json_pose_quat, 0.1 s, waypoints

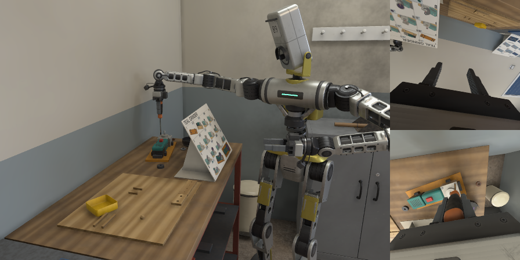R 207 -730 208, 1 -1 -100, -88 -48 0, 29. L 409 47 215, 50 -87 0, 87 50 0, 60. Base. Camera 1433 539 584, -74 -61 -27, -63 77 -1
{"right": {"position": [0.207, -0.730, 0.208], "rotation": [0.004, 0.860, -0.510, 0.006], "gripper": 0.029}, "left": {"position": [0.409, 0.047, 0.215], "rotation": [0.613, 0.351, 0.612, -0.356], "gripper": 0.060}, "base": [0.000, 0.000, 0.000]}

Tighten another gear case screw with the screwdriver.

{"right": {"position": [0.207, -0.730, 0.204], "rotation": [0.003, 0.618, -0.786, 0.005], "gripper": 0.019}, "left": {"position": [0.409, 0.046, 0.216], "rotation": [0.612, 0.352, 0.613, -0.355]}}
